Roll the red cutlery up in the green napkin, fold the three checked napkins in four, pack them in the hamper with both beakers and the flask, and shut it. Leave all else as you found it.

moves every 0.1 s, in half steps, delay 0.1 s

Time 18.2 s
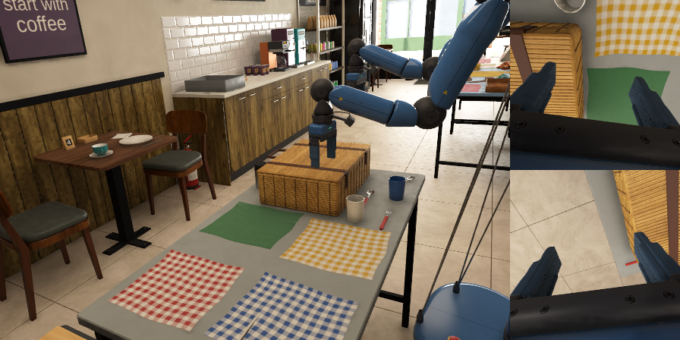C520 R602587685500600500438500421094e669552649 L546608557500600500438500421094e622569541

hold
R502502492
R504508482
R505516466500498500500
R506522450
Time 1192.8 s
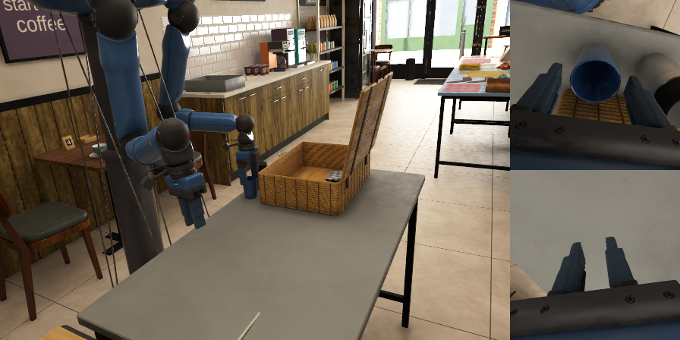C520 R454612469512599492430514570029e401576535 L481645618500600500548500588080e405572639

L500534500
L502530500
L502524500
L500512500
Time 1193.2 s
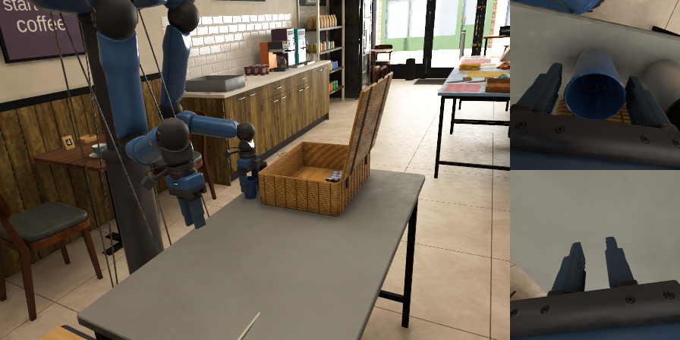C520 R454612469512599492430514570029e401576535 L481653618500600500548500588080e407572639

hold
hold
L498500502500500500497
L498500502500500500497
hold
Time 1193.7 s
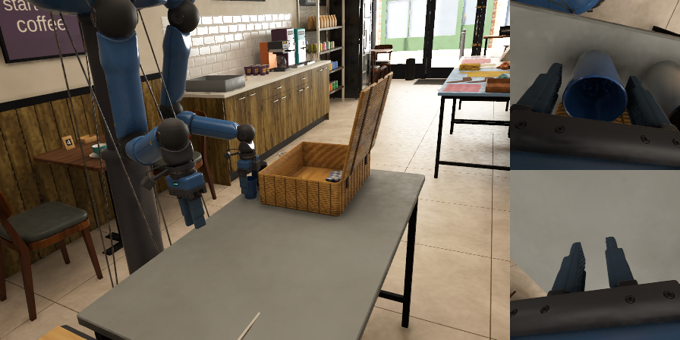C520 R454612469512599492430514570029e401576535 L481654618500600500548500588080e407572639

L500500500500502500497
L500500500500502502497
hold
L500498500500500500497
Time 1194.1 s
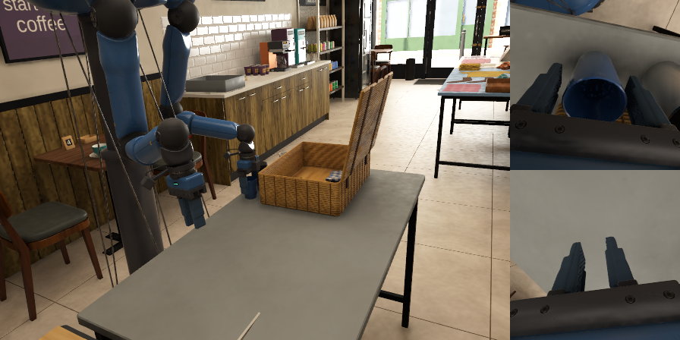C520 R454612469512599492430514570029e401576535 L481654618500600500549500587077e407572639

hold
L500500500500500500497
hold
hold
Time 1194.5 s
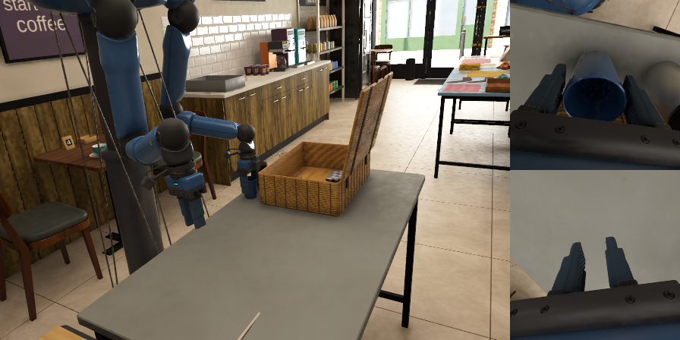C520 R454612469512599492430514570029e401576535 L481653618500600500549500587071e407572639

hold
hold
hold
L500500500500500500497
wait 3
L500498500500500500497
L500498500500500500497
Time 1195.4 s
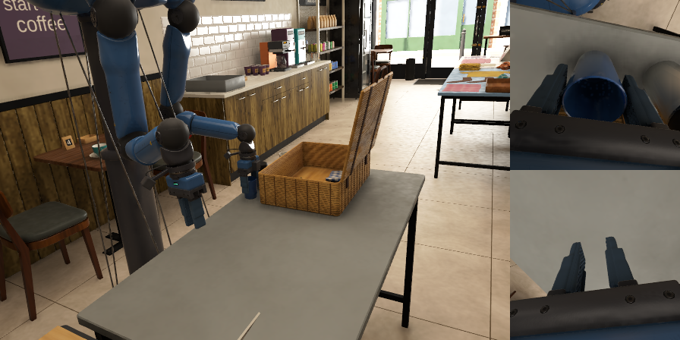C520 R454612469512599492430514570029e401576535 L481654618500600500549500587067e407573639

hold
L500500500500500500497
hold
L500500500500500500497
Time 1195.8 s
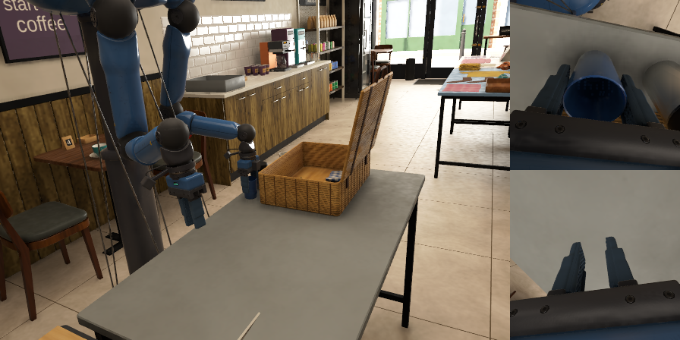C520 R454612469512599492430514570029e401576535 L481653618500600500549500587062e407573639

hold
L500500500500500500497
hold
L500500500500500500497
L500500500500500500497
L500500500500500500497
L500500500500500500497
L500500500500500500497
L500500500500500500497
L500494500500500500497
L500482500500500500497
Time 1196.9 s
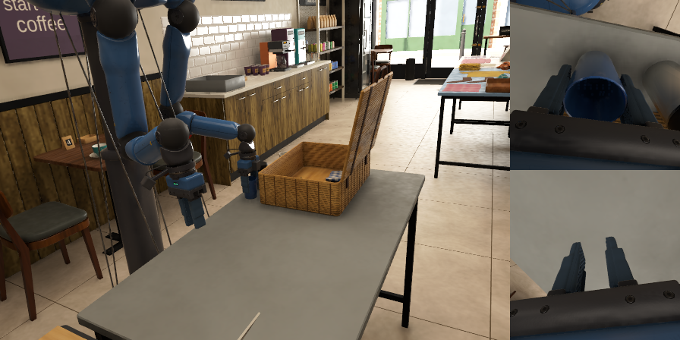C520 R454612469512599492430514570029e401576535 L481653618500600500549500587059e407573639

L500464500500500500497
L500446500500500500497
L500434500500500500497
L500430500500500500497
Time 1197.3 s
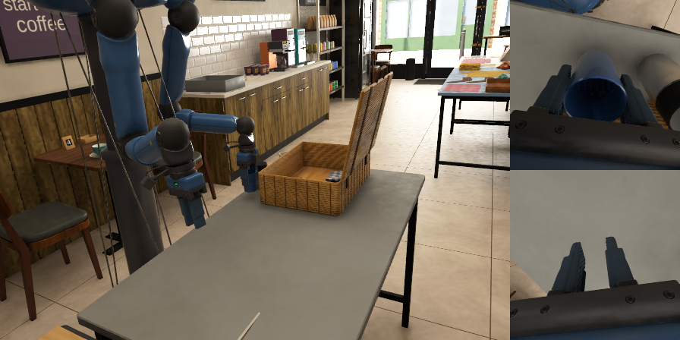C520 R454612469512599492430514570029e401576535 L481644618500600500549500587059e406572639

L502428500500500500497
L502428500500500500497
L503428503
L505428503
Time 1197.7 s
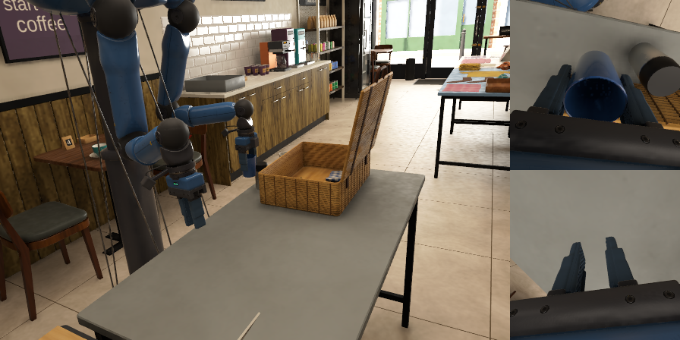C520 R454612469512599492430514570029e401576535 L481628618500600500549500587059e404571639

L522440511
L550462523
L571482531
L578492535
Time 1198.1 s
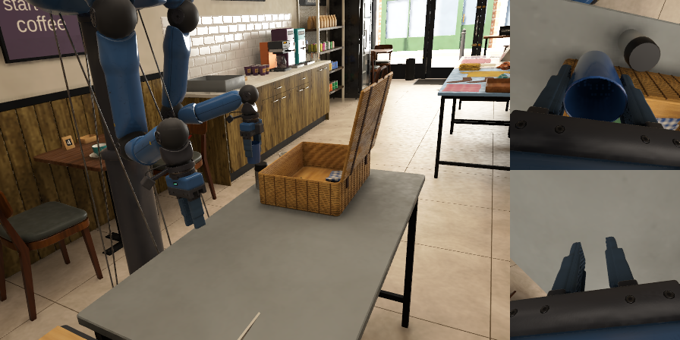C520 R454612469512599492430514570029e401576535 L489617622500600499549500587059e410573636

L578496537502500500497
L578496537502500500497
L576494537500500498497
L576494537500500498497
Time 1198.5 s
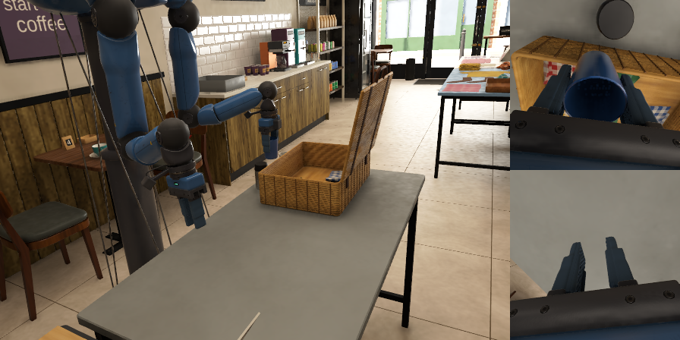C520 R454612469512599492430514570029e401576535 L507616630500600500549500587059e427576632

L576498537500500500497
L576500537500500500497
L578504537500500498497
L578506537502498498497
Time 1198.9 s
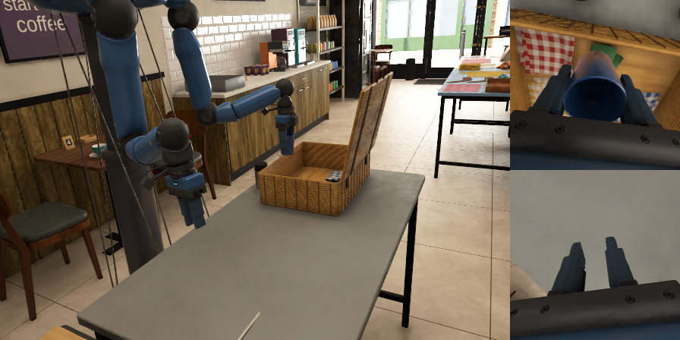C520 R454612469512599492430514570029e401576535 L524616638500600499549501587059e444576632

L576508537502500500497
L574508536500500500497
L573514534500500498497
L567524533500500498497
